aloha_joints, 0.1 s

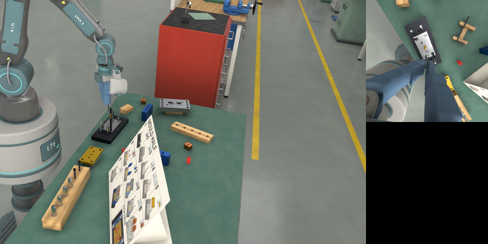R joints -21 5 133 0 41 153, 364 124 168, 1 0 -100, 74 -67 1, 4. Torso joints 195. Base. Camera 906 -1093 924, -14 83 -53, 97 23 11
[-0.358, 0.087, 2.329, -0.004, 0.715, 2.662, 0.05, 0.195, 0.000, 0.000, 0.000]

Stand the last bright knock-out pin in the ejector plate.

[-0.355, 0.146, 2.360, -0.004, 0.626, 2.659, 0.00, 0.195, 0.000, 0.000, 0.000]
